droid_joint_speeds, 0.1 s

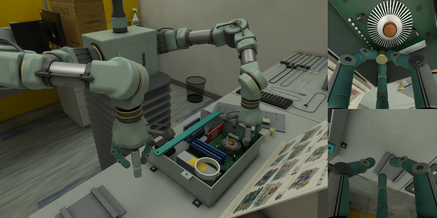R joints 119 49 -116 99 -103 101 -77, 496 -302 185, 0 0 -100, 1 -100 0, 32, tips 0 -24 146, 21 12 147, -21 12 147. L joints 105 20 -122 80 -98 79 -148, 587 140 66, 7 5 -100, -100 1 -7, 18, tips 0 17 147, 16 -10 146, -14 -8 147. Torso joints 310. Base. Camera 840 -520 587, -63 59 -51, 69 72 -2

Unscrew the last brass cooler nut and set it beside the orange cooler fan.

[-0.01, -0.01, 0.00, -0.01, 0.00, 0.00, 0.00, 0.77, 0.000, 0.000, 0.000, 0.000, 0.000, 0.000, 0.000, 0.000, 0.000, -0.06, 0.08, 0.14, 0.21, -0.42, 0.08, 1.90, 0.98, 0.000, -0.011, -0.003, -0.011, 0.014, -0.003, 0.017, 0.010, -0.013, 0.002, 0.000, 0.000, 0.00]
